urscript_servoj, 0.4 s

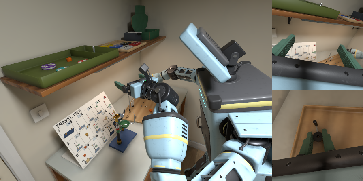R joints 92 52 -118 53 -126 56 105, 541 -678 24, 17 -68 -71, -97 -25 0, 24. L joints 95 52 -46 132 56 -53 -133, 450 105 526, 73 -67 -7, -68 -74 1, 110. Torso joints 496. Base. Camera 294 649 782, 20 -85 -48, -98 -21 -4
servoj([1.6091, 0.9059, -2.0618, 0.9312, -2.1965, 0.9817, 1.8294]) # right
rq_move(200) # right
servoj([1.6515, 0.9090, -0.8114, 2.3109, 0.9769, -0.9204, -2.3179]) # left
rq_move(0) # left
set_torso([0.496])
set_base([0.000, 0.000, 0.0000])

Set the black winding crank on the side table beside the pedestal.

servoj([1.6828, 0.9590, -2.0503, 1.0186, -2.2103, 1.0466, 1.8030]) # right
rq_move(255) # right
set_base([0.000, 0.000, -0.0001])
